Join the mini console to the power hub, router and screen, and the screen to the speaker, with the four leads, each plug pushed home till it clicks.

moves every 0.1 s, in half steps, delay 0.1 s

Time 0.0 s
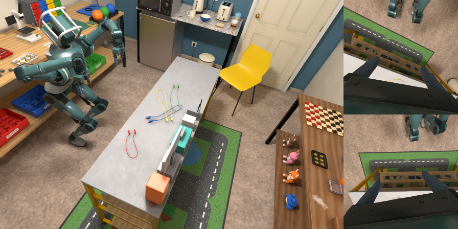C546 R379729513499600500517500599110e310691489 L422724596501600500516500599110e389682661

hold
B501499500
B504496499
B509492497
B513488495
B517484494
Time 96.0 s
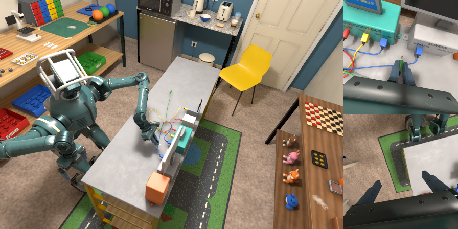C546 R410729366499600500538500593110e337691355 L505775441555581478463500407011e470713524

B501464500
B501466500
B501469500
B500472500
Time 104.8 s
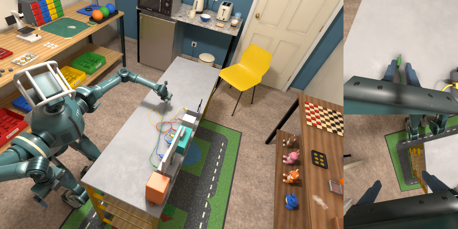C546 R400729339499600500538500593110e327691331 L520781563523582552591500459027e436728558

L504542516
L504536507
L503524503
L501514501
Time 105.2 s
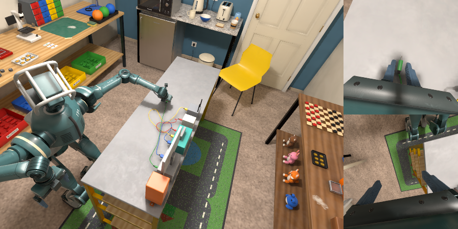C546 R400729339499600500538500593110e327691331 L521789566523582552591500459027e437730557

hold
L500504500
hold
hold
L500504500500500500473
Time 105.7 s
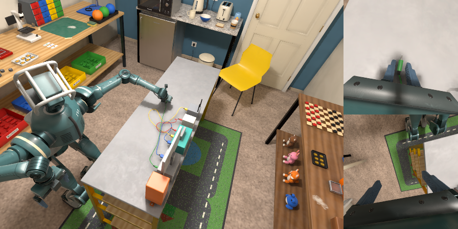C546 R400729339500600500538500593110e327691331 L521790566523582552591500459027e437730557

hold
hold
hold
hold
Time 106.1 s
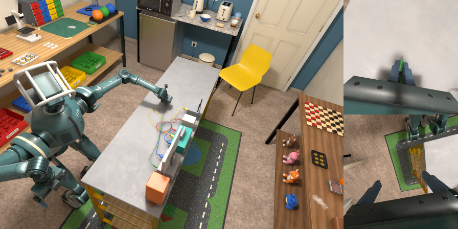C546 R400729339500600500538500593110e327691331 L521790566523582553591500459011e437730557

hold
L501494501
L501478501
L499448490500504500500
L493416467500508500500
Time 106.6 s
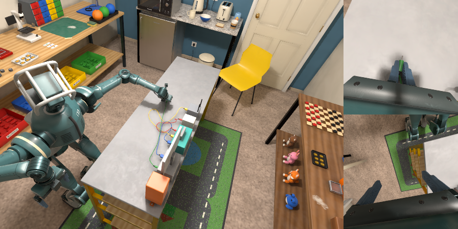C546 R400729339499600500538500593110e327691331 L521785565524582552591500458011e436729558

L487420436500514500500
L482454405500522500500
L479484385503528500500e504490496
L477498376501530501500e508486492
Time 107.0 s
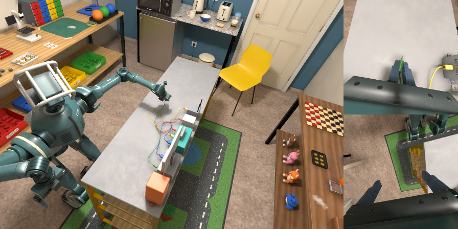C546 R400729339499600500538500593110e327691331 L517774547532582548583500445011e435727558

L476502371500530500500e516482484
L475504373500530500500
L476502374500530500500
L476502374499530501500
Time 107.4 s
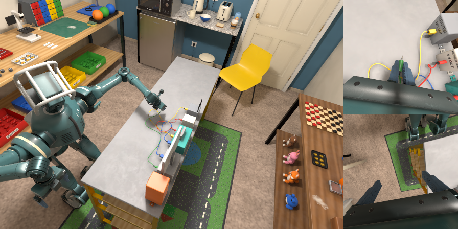C546 R400729339499600500538500593110e327691331 L512774520542581540569500428011e439724554

L476502374499530501500
L476502374500530500500e537476455
L476502374500530500500e540476446
L475500376500530500500e538476442
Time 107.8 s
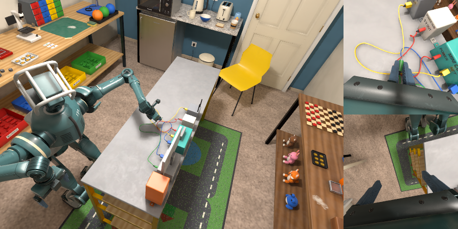C546 R400729339499600500538500593110e327691331 L507774493550581530551500414011e447719544

L473502374499530501500e540480432
L475502373499530501500e538482428
L475502373500530500500e535484422
L475502376500530500500e531486418
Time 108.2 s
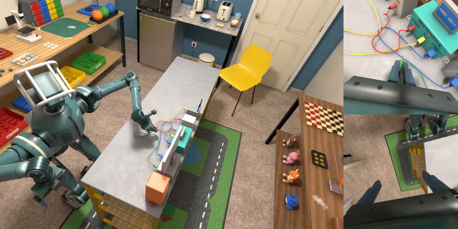C546 R400729339499600500538500593110e327691331 L501774465555581518531500405011e456715528

L475500376500530500500e527490417
L475500376499532499500e521490414
L473502374499532499500
L473502374499530501500
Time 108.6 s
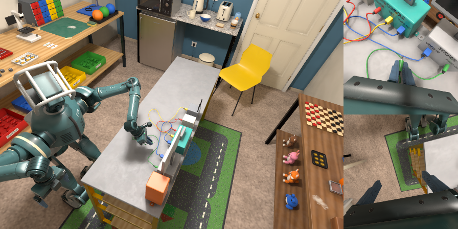C546 R400729339499600500538500593110e327691331 L495774438558581505508500400011e460713509

L475500373499530501500
L473500374499530499500
L473500374499530499500e496502408
L473500374499530499500
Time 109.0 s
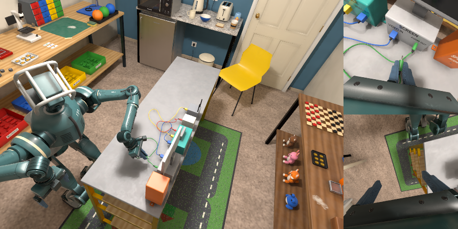C546 R400729339499600500538500593110e327691331 L489775411558581492486500401011e461714488

L476502374499530499500
L480508373499530499500
L494516387499524499500
L513524414499514499500
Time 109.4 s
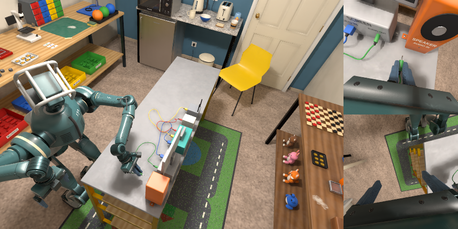C546 R400729339499600500538500593110e327691331 L484777384555581481467501406011e457719469

L524526445497508500500
L523522469
L517514486
hold
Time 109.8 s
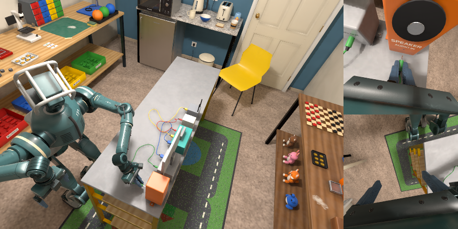C546 R400729339499600500538500593110e327691331 L488781376554581478463500407011e454724462

hold
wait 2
L501500501
hold
L503500500
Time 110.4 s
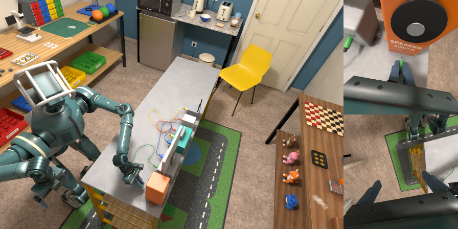C546 R400729339499600500538500593110e327691331 L489781376555581478463500407011e454724462

hold
L500500500
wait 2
L504500499
L508500497
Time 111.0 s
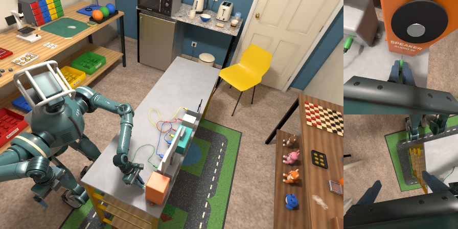C546 R400729339499600500538500593110e327691331 L489781376555581478463500407011e454724462

L508500494
L511500494
L511500494
L511500494
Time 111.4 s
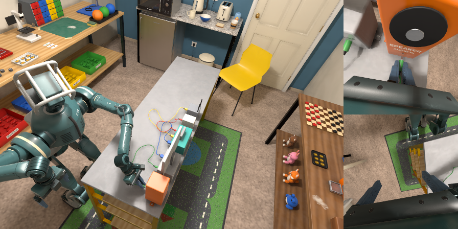C546 R400729339499600500538500593110e327691331 L491781375555581478463500407011e454725461

L511500494
L513502496
hold
hold
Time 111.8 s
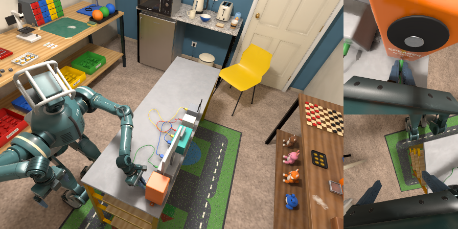C546 R400729339499600500538500593110e327691331 L493782374554581478463500407011e453726459

hold
L514500494
L523500492
L521502493
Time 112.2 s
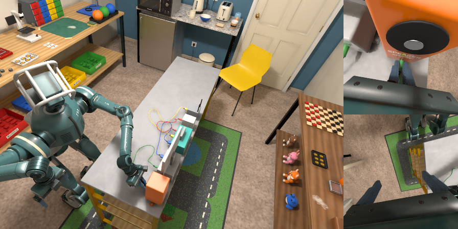C546 R399729340500600500538500593110e327691331 L494781374554582479464500407011e453726458

L521504493
L520504494
L513504496
L507500499
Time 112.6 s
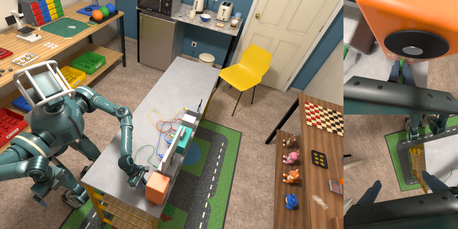C546 R399729340500600500538500593110e327691331 L496781373554582479463500407011e452727458

L501498501
L499498501
hold
hold
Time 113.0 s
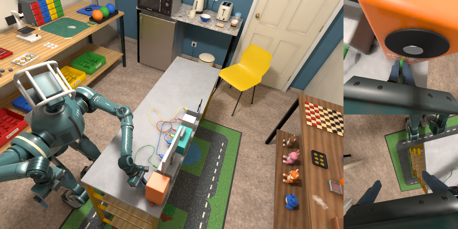C546 R400729339499600500538500593110e327691331 L496781373554581478463500407011e453726459

L500498500501500499540
L500498500501500499540
L499500501500500500540
L500500500500500500535
